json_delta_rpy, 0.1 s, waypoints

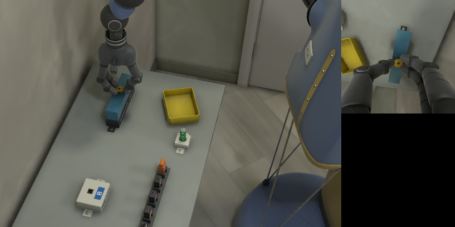R 696 -108 895, 0 0 -100, 98 -20 0, 12, tips 0 -20 176, 15 14 177, -15 15 178. Camera 674 1102 2117, -7 -66 -74, -100 9 2

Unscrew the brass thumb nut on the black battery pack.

{"arm": {"position": {"x": 0.5, "y": 0.4, "z": 2.1}, "rotation": {"roll": -0.1, "pitch": -0.1, "yaw": -0.6}, "grip": 0.00, "thumb": {"thumb_x": 0.0, "thumb_y": 4.0, "thumb_z": -1.5}, "index": {"index_x": 0.0, "index_y": -3.0, "index_z": -0.5}, "middle": {"middle_x": 0.0, "middle_y": -4.5, "middle_z": -1.5}}}
